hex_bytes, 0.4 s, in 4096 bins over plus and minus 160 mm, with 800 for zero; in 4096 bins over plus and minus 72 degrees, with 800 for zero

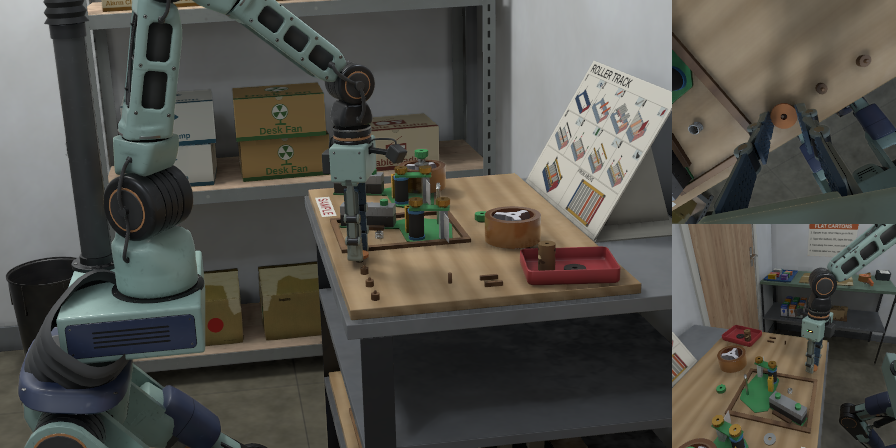R 10 564 1632, 0 100 0, -23 0 -97, 34. Base. Camera 614, -2 31 95, 100 5 0

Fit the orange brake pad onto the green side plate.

8137E56CF800800800CBF800800800
